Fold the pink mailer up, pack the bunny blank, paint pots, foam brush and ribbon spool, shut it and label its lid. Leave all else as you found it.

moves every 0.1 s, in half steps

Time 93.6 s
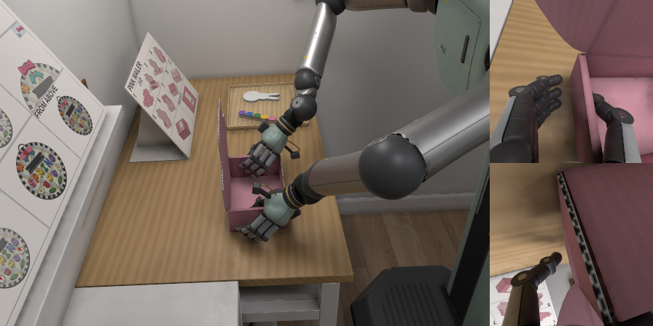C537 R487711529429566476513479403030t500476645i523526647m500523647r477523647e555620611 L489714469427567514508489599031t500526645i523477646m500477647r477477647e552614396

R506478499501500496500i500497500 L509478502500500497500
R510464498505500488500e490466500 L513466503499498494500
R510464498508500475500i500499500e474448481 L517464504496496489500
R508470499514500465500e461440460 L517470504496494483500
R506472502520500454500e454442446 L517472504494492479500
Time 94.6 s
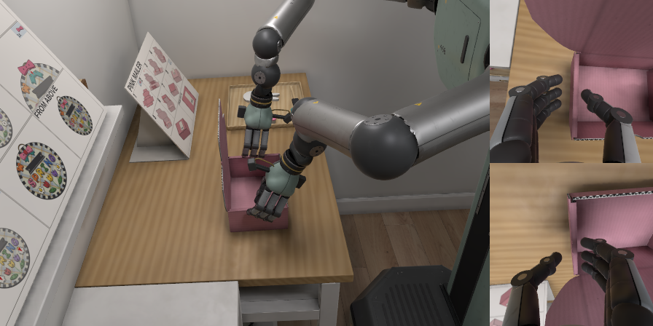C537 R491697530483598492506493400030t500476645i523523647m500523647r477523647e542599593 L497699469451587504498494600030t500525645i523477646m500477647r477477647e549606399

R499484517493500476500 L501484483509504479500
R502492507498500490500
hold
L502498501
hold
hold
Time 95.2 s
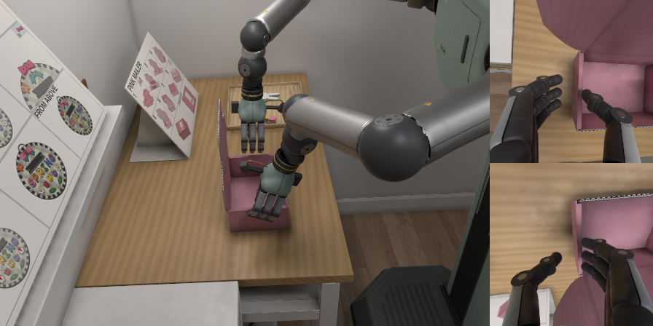C537 R491695533494599489505490401030t500476645i523523647m500523647r477523647e542599592 L497697467459591509499490599030t500525645i523477646m500477647r477477647e551604395

hold
L502498501
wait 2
R502508501480498496500 L500506497518506491500
R502518504461498491500 L497516495538512482500
R502520507455498489500 L494518492546514481500
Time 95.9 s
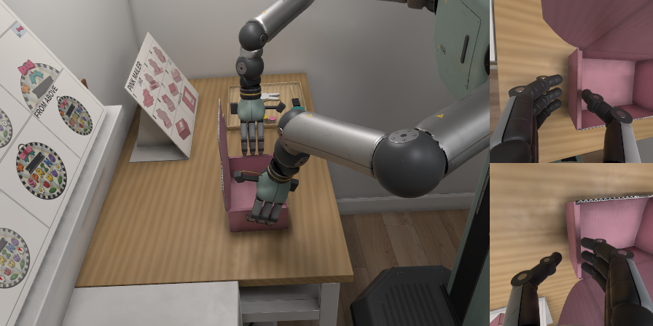C537 R491698533499596472505472404030t500476645i523523647m500523647r477523647e544603598 L497700467468591527503473596030t500525645i523477646m500477647r477477647e556607389

R501518506458498491500 L494516495541514485500
R501520506468500495500 L495518496530512489500
R502520504483500496500 L498518499517506496500
R502518501493500499500 L501518498508502499500
R503522500 L504524498
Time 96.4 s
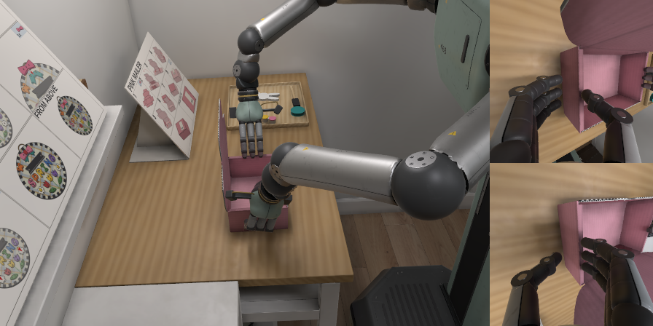C537 R490702533502588452504452412030t500476645i523524646m500524647r477523646e548610604 L496703467476585547507453588031t500526645i523477646m500477647r477477647e561613383

R504528501 L503530497
R504534501 L503534497
R504534501m500498500 L501526496t500494499
Ri500496501m500496500 Lt500493499
Rm500495500r500496501 L499504494t500492499
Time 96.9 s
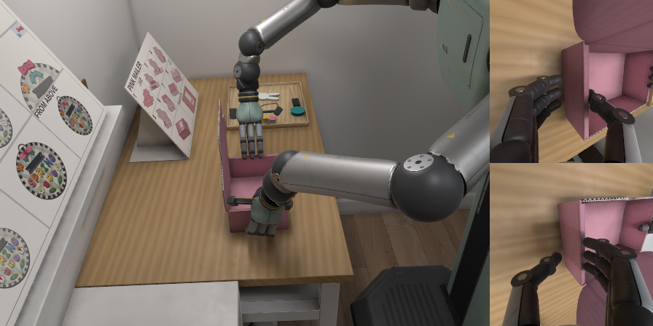C537 R490703533502587450505450413033t500476645i523527646m500527647r477526646e549612604 L496708467477585547507453588035t500530646i523477646m500477647r477477647e561616384

Ri500494501m500494500 Lt500491498
Rm500493500r500495501 Lt500490498
R503520505i500491499r500492499 Lt500490498
R502500507i500491498m500491498r500492498 L502500491t500489498
R505488507503502500500 L504488495t500488497
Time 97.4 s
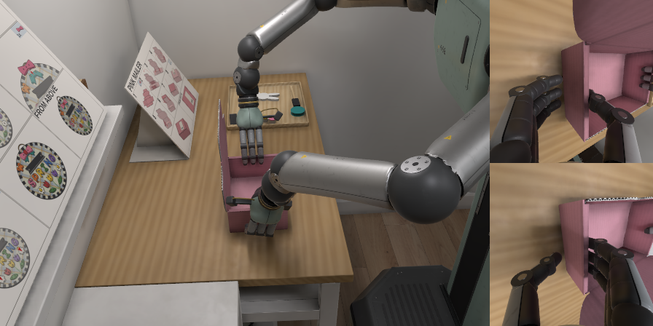C537 R491706532503588452504452412032t500476645i523525648m500525648r477525648e548613603 L496708468477585547507454588034t500528646i523477646m500477647r477477647e561615384

R503476505500500500500m500492498r500493498 L504478498t500487497
R501472506i500492497m500492498r500493498 L504474495500500500500
R502474507e497480500 L504476493t500489497
R503480513503502500500m500493498 L501480486
R500486518 L500484482497498500500
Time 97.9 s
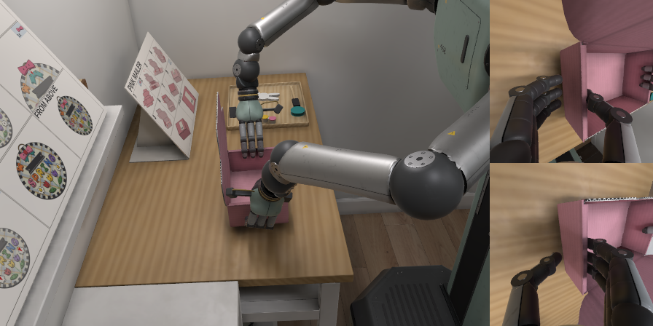C537 R491701531503587452505451413030t500476645i523524647m500523647r477523647e548609604 L496702468477585547508453588031t500526646i523477646m500477647r477477647e561613383

R500502518503502500500 L500500482t500489496
R502516517i500492497m500492497 L501514486
R503522515i500491497r500493497 L501522486t500486495
R501522514503502500500m500491497 L501522486t500485495
R501522514i500490497 L501520486
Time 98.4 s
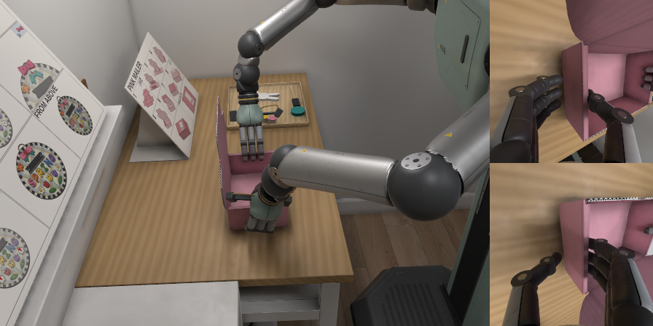C537 R491705532503588452504452412031t500476645i523525647m500525647r477524647e548611603 L496706468477586546507454589033t500527646i523477646m500477647r477477647e561614384

R501520514m500490497r500492497 L503520484t500485495
R502512517i500489497 Lt500484495
hold
R502502517m500490497 L503504484t500483495
Rr500491498 Lt500483494
Ri500489497m500489497
Lt500482494
R501500514i500488496r500491497 L501502486t500482494
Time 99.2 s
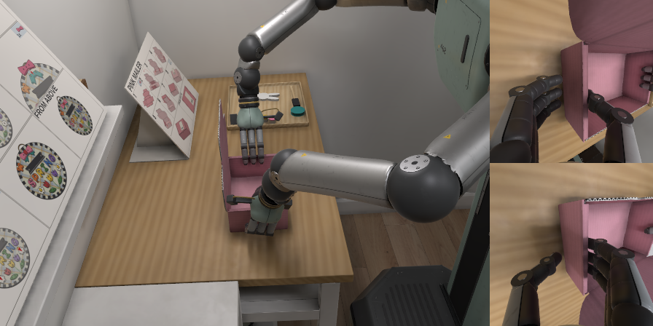C537 R491707532503588452505452412031t500476645i523524647m500524647r477524647e548612603 L496708468477586546507454589032t500527645i523477646m500477647r477477647e561615384

R502498507 L504500493
R501494498501500498500 L503494500t500482494
R501484498 L503484503500500500500
R502472501504502501500 L503472500497500500500t500487495
R503464505515502504500r500496499 L504466495486496504500t500490496
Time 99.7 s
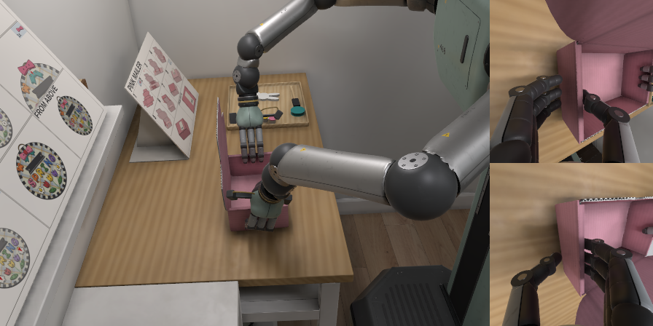C537 R491705530504588452504452412025t500476645i523519645m500519645r477519645e547611602 L496706470477586546507454589024t500518643i523477646m500477647r477477647e560614385

R504462511526502506500i500495499m500496499r500497500 L504462493475490508500t500492497
R503460513536502509500i500496499m500497499r500498500 L503462490465488510500t500494498e470458530
R501464514539502509500i500496499m500497499r500499500 L504466485461488512500t500495498e464458543
R500478513529500506500i500496499m500497499 L503478487474492510500t500495498e477472528
Ri500496499m500497499r500498499
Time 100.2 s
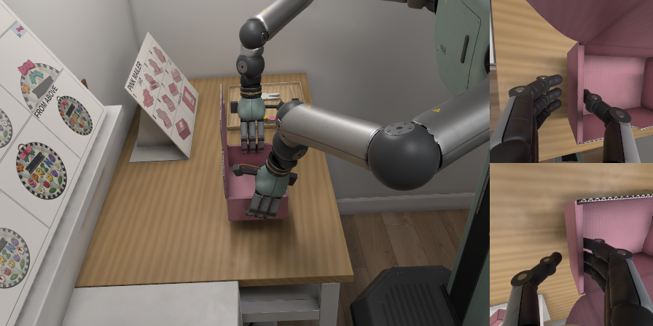C537 R491695531497597477506477403028t500476645i523521646m500521646r477522646e544601596 L496697469466592521503479598028t500523645i523477646m500477647r477477647e554605391

Rr500498499 Lt500493497
R501496511
R502500510i500495499m500496499 L502502491
R502514510 L502516494
R502528510m500496499r500498499 L502530494
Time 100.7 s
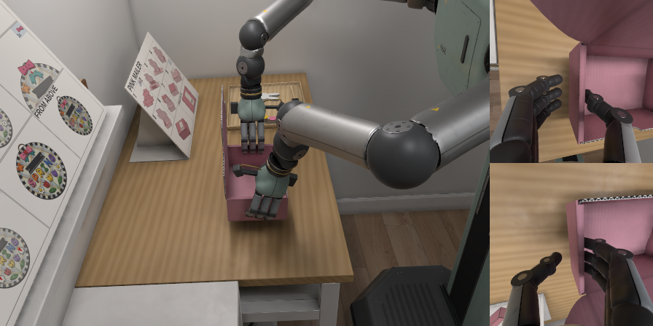C537 R491696531497598478506479403029t500476645i523522647m500522646r477522646e543602596 L496697468466592520503479598030t500525645i523477646m500477647r477477647e553606392

R501534508 L501534493t500492498
R501534508i500495498m500496499e499514492 L502532491
R504526508e496508492 L502526491
R504518508m500496499 L502520491
R502516510i500495499r500497500 L502518491
